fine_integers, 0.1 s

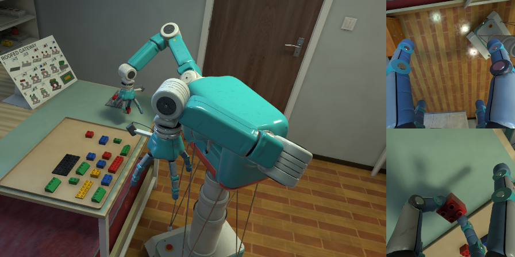R 268 -534 840, -1 0 -100, 62 78 0, 25, tips 0 -18 122, 80 0 120, 0 20 122, -85 0 118. L 451 314 1179, 0 0 -100, 1 -100 0, 126, tips 0 73 123, 73 0 123, 0 -73 123, -73 0 123. Base. Camera 709 818 1702, -45 -70 -55, -88 46 14
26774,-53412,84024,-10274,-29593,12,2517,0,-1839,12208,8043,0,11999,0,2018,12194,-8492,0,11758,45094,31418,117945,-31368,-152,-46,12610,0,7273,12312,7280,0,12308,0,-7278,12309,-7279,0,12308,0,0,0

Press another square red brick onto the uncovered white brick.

25574,-59695,84312,-10232,-29619,56,1076,0,408,10882,7932,0,12000,0,-1102,10195,-8561,0,11740,45094,31420,117948,-31367,-153,-48,12610,0,7273,12311,7280,0,12308,0,-7278,12309,-7280,0,12308,-31,0,0
